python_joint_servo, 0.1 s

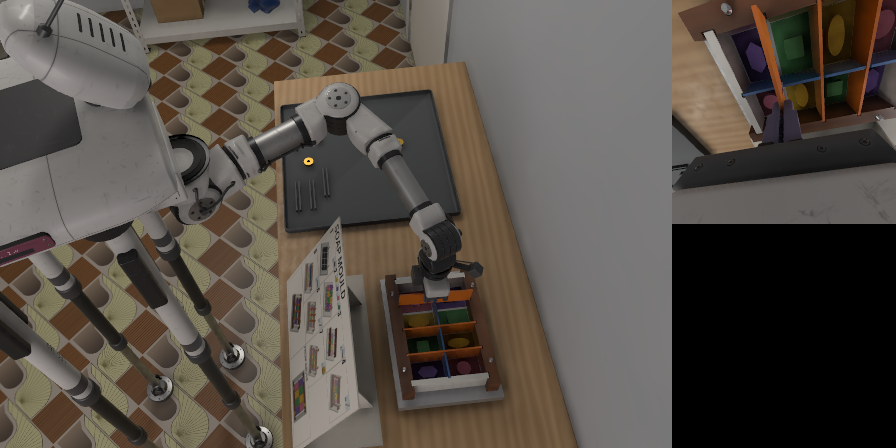R joints -13 98 102 99 81 78 -67, 652 -295 106, -5 2 -100, -29 -96 0, 3. Torso joints 684. Base. Camera 297 -845 1336, 16 55 -82, 93 -37 -7
arm.servo_j([-0.229, 1.707, 1.779, 1.732, 1.414, 1.368, -1.167])
arm.gripper.move(0.003)
torso.move(0.684)
base.move(0.000, 0.000, 0.000)

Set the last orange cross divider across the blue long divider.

arm.servo_j([-0.225, 1.704, 1.780, 1.722, 1.413, 1.368, -1.159])
arm.gripper.move(0.000)
